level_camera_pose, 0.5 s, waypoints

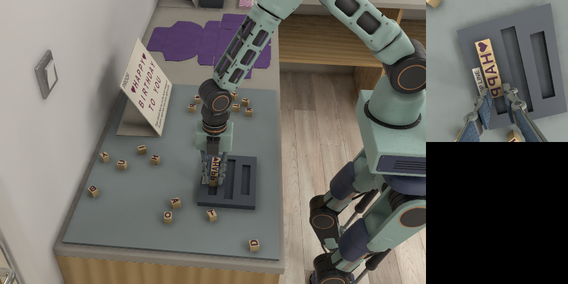R 9 941 938, 0 100 0, 100 0 -9, 23. Base. Camera 1793, 1 65 76, 100 -1 0
R502735484500600500600500491023 B500500500

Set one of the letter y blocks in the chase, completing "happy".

R502734485500600500600500491038
